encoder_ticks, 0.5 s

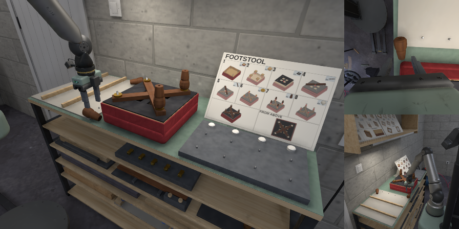R joints 48 27 17 125 -15 30 -119, 379 -229 88, 0 0 -100, 99 15 0, 54. Torso joints 511. Base. Camera -89 -864 457, 75 42 -51, 49 -87 2
2596,2352,2236,3469,1875,2390,698,54,511,0,0,2048

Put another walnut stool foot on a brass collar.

2555,2438,2187,3473,1832,2298,747,54,511,0,0,2048
